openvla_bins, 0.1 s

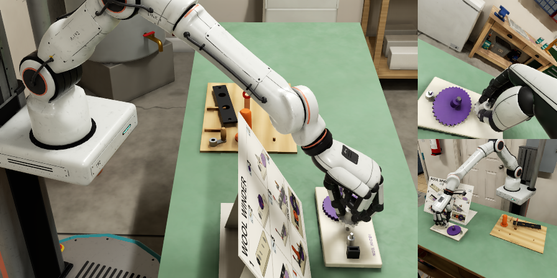R 306 156 1325, 3 81 59, 96 14 -24, 11, tips 22 50 176, 34 82 178, 9 82 178, -15 61 79, -31 60 72. Base. Camera 981, -2 -81 -58

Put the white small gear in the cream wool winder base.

128 129 129 128 128 128 0 128 128 128 128 128 128 128 128 128 128 128 128 128 128 128 128 128 128
